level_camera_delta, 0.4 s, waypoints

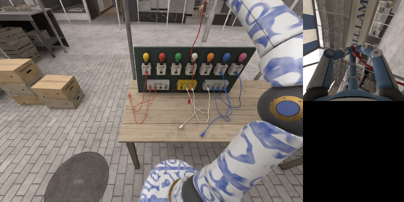R 231 -80 654, 8 -33 94, -31 89 34, 11, tips 0 -12 145, 15 5 147, -13 5 146. Base. Head 0 46. Camera 774, 0 72 70, 100 0 0

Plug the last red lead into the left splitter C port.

R497505499497503499489t500500500i492498496m508498496 E499500
